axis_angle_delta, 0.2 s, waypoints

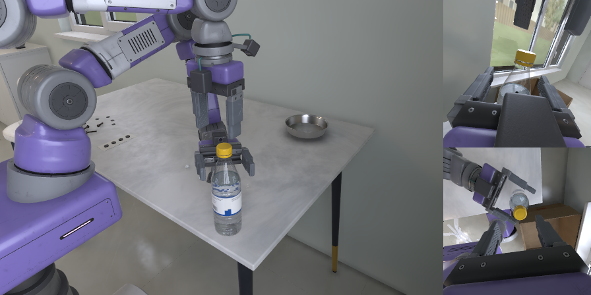R 283 347 261, 0 0 -100, 100 0 0, 70. L 295 354 161, 76 -64 12, -65 -76 5, 90. Camera 645 -51 510, -58 65 -48, 76 64 -5

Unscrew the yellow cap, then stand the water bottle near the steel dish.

right position: 0.0 0.0 0.0
left position: 0.2 -0.1 -1.6; rotation: 0.59 0.71 0.38 7.3
